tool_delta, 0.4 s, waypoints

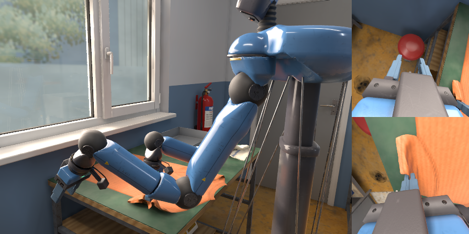R -91 499 889, -7 99 -9, 50 11 86, 4. L -340 393 712, -52 82 24, 42 0 91, 45. Base. Camera 546, 0 20 98, 100 -2 0

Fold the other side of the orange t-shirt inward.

R500544469522503499496 L500500500 B500500500
